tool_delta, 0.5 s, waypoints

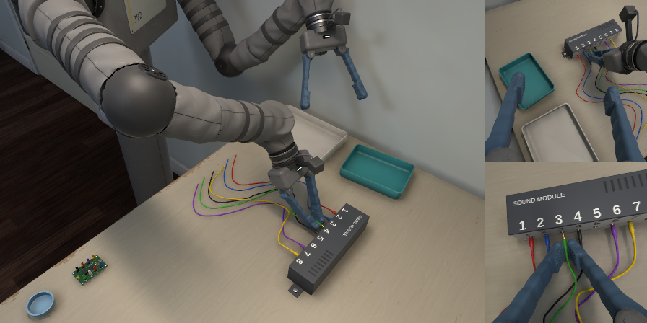R 163 698 542, 42 83 -37, -66 0 -75, 4. L 211 507 748, 18 73 -66, -98 5 -21, 124. Camera 718, 0 69 73, 100 0 0

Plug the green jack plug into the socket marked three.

R504500502500500500496 L500500500
